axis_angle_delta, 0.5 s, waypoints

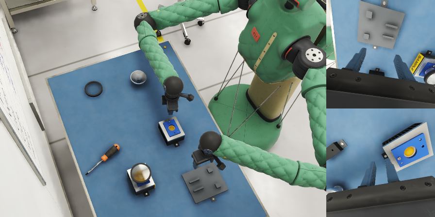R 685 56 99, 0 0 -100, 39 92 0, 24. L 715 383 171, 0 0 -100, 100 -9 0, 67. Base. Camera 1253 829 1766, -28 -41 -87, -87 49 5

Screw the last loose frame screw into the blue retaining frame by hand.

right position: -2.4 -3.7 -0.8; rotation: 0.00 0.00 1.00 57.7; gripper: 2.1
left position: 0.0 0.0 0.0; rotation: 0.91 0.41 -0.09 0.1
base: 0.0 0.0 0.0
